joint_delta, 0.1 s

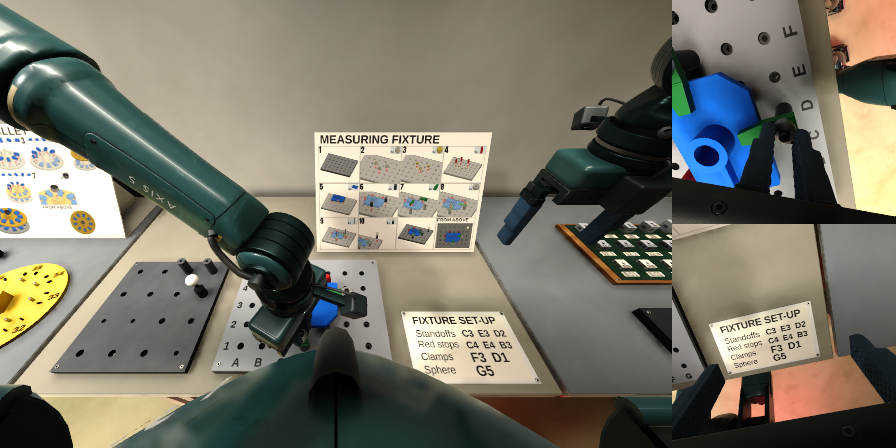R joints 112 74 -86 125 -71 107 -127, 332 -306 243, 0 0 -100, 0 -100 0, 110. L joints 125 14 -124 136 -78 51 169, 256 59 92, 0 0 -100, -88 47 0, 17. Torso joints 395. Base. Head 0 44. Camera 111 0 477, 72 0 -69, 0 -100 0

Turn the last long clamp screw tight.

L500500500500500500500483 B500500500
